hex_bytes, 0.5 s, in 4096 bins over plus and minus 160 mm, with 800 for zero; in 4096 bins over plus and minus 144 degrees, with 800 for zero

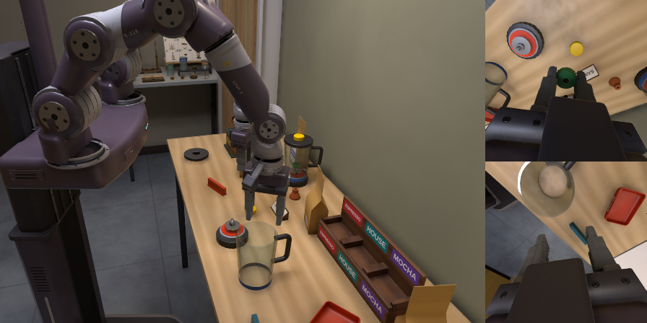R 56 497 699, 0 100 0, 97 0 -25, 58. L 14 546 1038, 0 100 0, 46 0 89, 29. Base. Camera 746, 1 46 89, 100 -1 0

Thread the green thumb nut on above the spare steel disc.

7EE7F97FE80080080062A8037EE7F9800800800FFF802805800
